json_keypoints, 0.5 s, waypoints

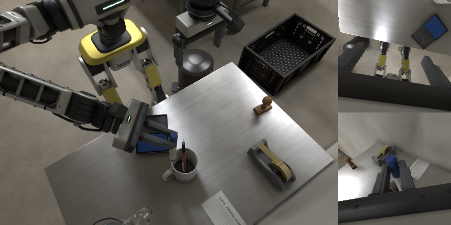R 585 -97 240, 69 64 -35, 70 -71 7, 19. L 443 86 295, 0 0 -100, 0 -100 0, 110. Camera 778 -201 759, -43 24 -87, 54 84 -4
{"right": {"points": [502.6, -172.8, 282.0, 571.9, -82.7, 238.9, 598.9, -110.5, 241.8]}, "left": {"points": [442.6, 86.2, 414.6, 442.6, 21.1, 294.7, 442.4, 151.1, 294.6]}}

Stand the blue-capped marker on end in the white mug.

{"right": {"points": [505.6, -165.1, 269.3, 586.8, -84.4, 231.9, 599.6, -99.8, 232.0]}}
